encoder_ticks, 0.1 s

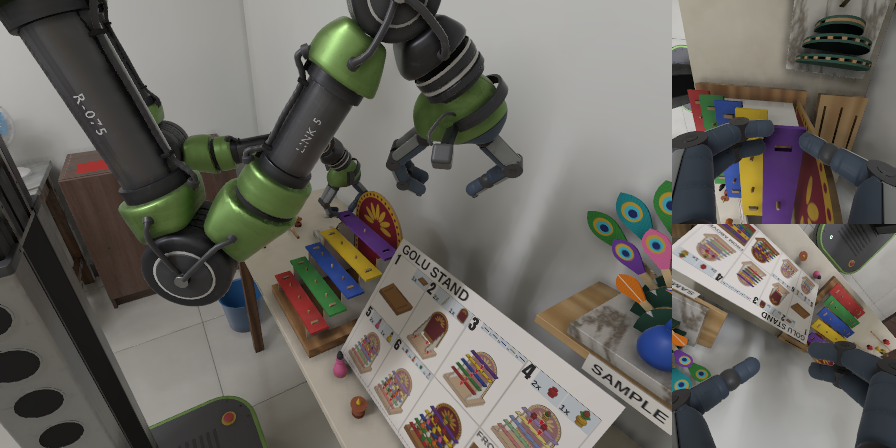R joints 28 9 139 2 -103 -152, 461 -370 471, 25 23 -94, -67 74 0, 46, tips 0 -32 129, 12 31 130, -12 31 130. L joints -21 8 90 -15 -61 -157, 560 64 203, 0 2 -100, 100 -2 0, 28, tips 0 23 129, 12 -18 129, -12 -25 131. Torso joints 817. Base. Camera 144 -664 666, 41 76 -51, 88 -48 -1
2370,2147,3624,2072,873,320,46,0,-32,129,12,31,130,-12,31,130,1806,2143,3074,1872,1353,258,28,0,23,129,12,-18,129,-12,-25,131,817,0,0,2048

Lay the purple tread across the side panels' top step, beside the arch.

2370,2147,3624,2072,873,320,47,0,-32,130,12,31,130,-12,31,130,1806,2143,3070,1870,1356,262,13,0,17,126,12,-18,129,-12,-15,126,817,0,0,2048
